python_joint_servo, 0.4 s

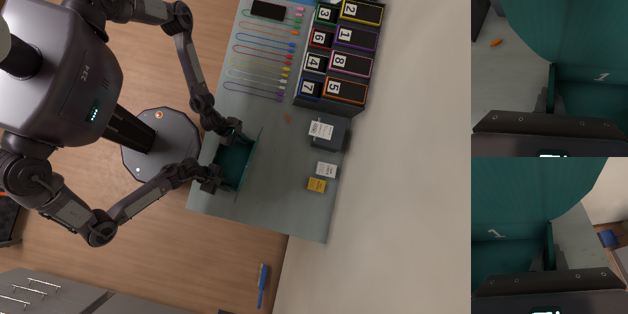R joints 25 29 -78 84 23 -55 58, 509 -103 29, 68 -9 -73, -2 -100 10, 18. L joints 22 31 -71 84 13 -49 62, 513 105 25, 66 0 -75, -2 -100 -2, 9. Torso joints 927. Base. Camera 551 -105 1246, -4 11 -99, 94 33 -1
right.servo_j([0.431, 0.500, -1.360, 1.458, 0.401, -0.956, 1.018])
right.gripper.move(0.018)
left.servo_j([0.387, 0.534, -1.245, 1.473, 0.234, -0.858, 1.079])
left.gripper.move(0.009)
torso.move(0.927)
base.move(0.000, 0.000, 0.000)

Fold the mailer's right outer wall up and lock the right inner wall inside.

right.servo_j([0.365, 0.526, -1.255, 1.453, 0.285, -0.824, 1.113])
right.gripper.move(0.019)
left.servo_j([0.399, 0.522, -1.290, 1.446, 0.300, -0.852, 1.057])
left.gripper.move(0.005)
torso.move(0.926)
base.move(0.000, 0.000, 0.001)
